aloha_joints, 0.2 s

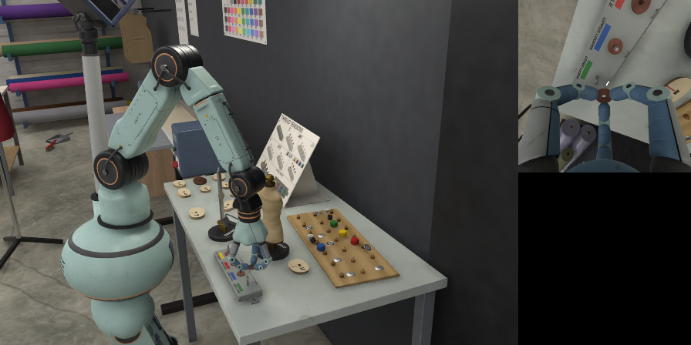R joints 48 29 121 6 27 -53, 278 -316 76, 0 0 -100, 100 -1 0, 18, tips 0 -18 133, 15 8 133, -14 8 132. Torso joints 321. Base. Camera -77 -1394 782, 32 88 -35, 93 -35 -5
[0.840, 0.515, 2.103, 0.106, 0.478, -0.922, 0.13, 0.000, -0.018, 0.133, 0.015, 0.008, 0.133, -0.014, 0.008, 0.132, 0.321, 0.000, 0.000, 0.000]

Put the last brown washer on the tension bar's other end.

[0.859, 0.528, 2.132, 0.104, 0.439, -0.941, 0.03, 0.000, -0.013, 0.130, 0.008, 0.003, 0.128, -0.007, 0.005, 0.128, 0.321, 0.000, 0.000, 0.000]
